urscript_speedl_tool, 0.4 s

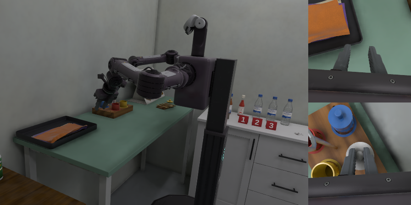R -268 372 1609, -41 84 -35, -65 0 76, 14. L -256 347 1160, -39 84 38, 71 0 71, 33. Base. Camera 489, 2 25 97, 100 -8 0

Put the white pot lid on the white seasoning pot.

speedl(in_tool([-0.001, 0.000, 0.013, 0.00, 0.00, 0.00]), a=5) # right
rq_move(254) # right
speedl(in_tool([0.000, 0.000, 0.000, 0.00, 0.00, 0.00]), a=5) # left
rq_move(178) # left
set_base([0.000, 0.000, 0.000])
